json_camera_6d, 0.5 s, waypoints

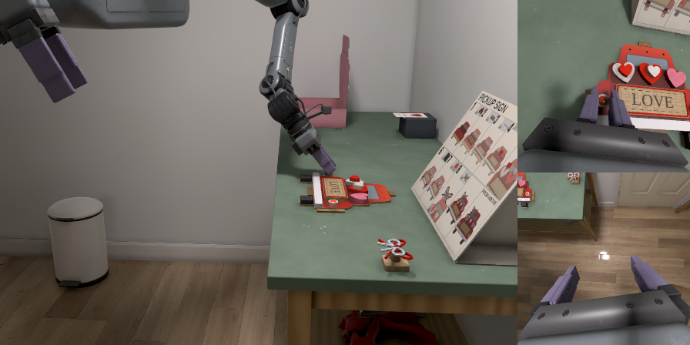R -249 -115 684, 43 84 33, 16 28 -95, 94. L 196 -15 1448, 62 77 14, -15 29 -95, 22. Camera 456, 0 -95 -30
{"right": {"position": [-0.249, -0.115, 0.684], "rotation": [0.888, -0.459, 0.015, 0.163, 0.283, -0.945], "gripper": 0.094}, "left": {"position": [0.196, -0.015, 1.448], "rotation": [0.771, -0.566, -0.293, -0.145, 0.292, -0.945], "gripper": 0.022}}

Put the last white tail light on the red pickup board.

{"right": {"position": [-0.249, -0.115, 0.684], "rotation": [0.888, -0.460, 0.016, 0.163, 0.283, -0.945], "gripper": 0.094}, "left": {"position": [0.196, -0.007, 1.451], "rotation": [0.771, -0.566, -0.293, -0.146, 0.292, -0.945], "gripper": 0.011}}
